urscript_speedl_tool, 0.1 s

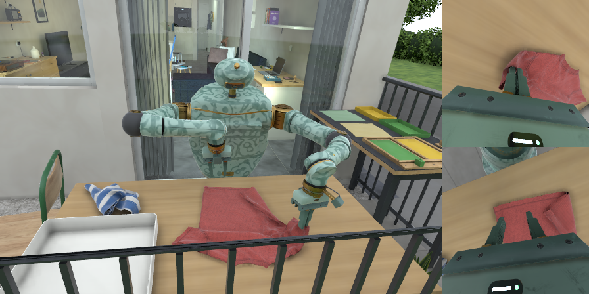R 12 585 977, 8 99 14, 100 -9 4, 45. L 292 595 686, -9 99 -9, -92 -12 -38, 3. Base. Camera 1461, 2 43 90, 100 -4 0

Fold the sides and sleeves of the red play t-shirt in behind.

speedl(in_tool([0.000, 0.000, 0.000, 0.00, 0.00, 0.00]), a=5) # right
rq_move(152) # right
speedl(in_tool([0.028, -0.079, 0.087, -0.10, -0.08, -0.24]), a=5) # left
rq_move(243) # left
set_base([0.000, 0.000, 0.00])
